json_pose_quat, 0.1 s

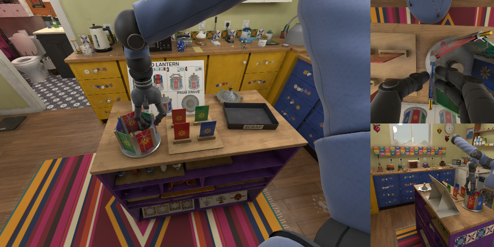R 627 40 124, 0 0 -100, 6 100 0, 10, tips 0 -17 176, 15 15 178, -15 16 178. Camera 138 -18 554, 72 -13 -68, -18 -98 0
{"arm": {"position": [0.627, 0.040, 0.124], "rotation": [0.001, 0.029, 1.000, 0.001], "gripper": 0.010, "thumb": [0.000, -0.017, 0.176], "index": [0.015, 0.015, 0.178], "middle": [-0.015, 0.016, 0.178]}}

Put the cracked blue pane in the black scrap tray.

{"arm": {"gripper": 0.000, "thumb": [0.000, -0.012, 0.176], "index": [0.015, 0.009, 0.178], "middle": [-0.015, 0.011, 0.178]}}
